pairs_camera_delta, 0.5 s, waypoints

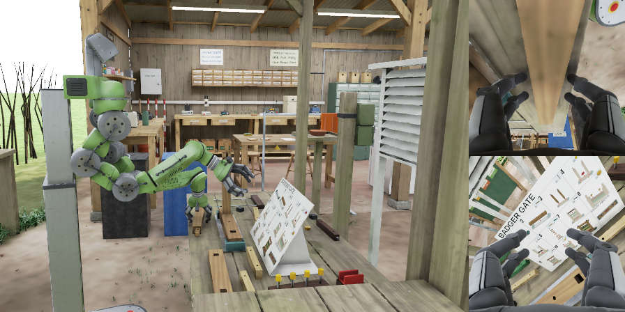R 50 120 1540, 82 56 10, -37 67 -64, 63, tips 18 -40 146, 18 40 146, -18 40 147, -18 -40 146. L -176 310 1865, -1 85 53, -100 -1 -1, 64, tips 18 40 147, 18 -40 146, -18 -40 146, -18 39 146. Base. Camera 1364, 1 -98 -18

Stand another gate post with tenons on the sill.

R: grip=+1 thumb thumb_x=+0 thumb_y=+0 thumb_z=+0 index index_x=+0 index_y=+0 index_z=+0 middle middle_x=+0 middle_y=+0 middle_z=-1 ring ring_x=+0 ring_y=+0 ring_z=+0 | L: position x=+0 y=+0 z=+0 rotation rx=-0.1 ry=+0.0 rz=+0.0 grip=-14 thumb thumb_x=+0 thumb_y=-8 thumb_z=+0 index index_x=+0 index_y=+7 index_z=+0 middle middle_x=+0 middle_y=+7 middle_z=+0 ring ring_x=+0 ring_y=-7 ring_z=+0 | base forward=+0 left=+0 turn_left=+0.0
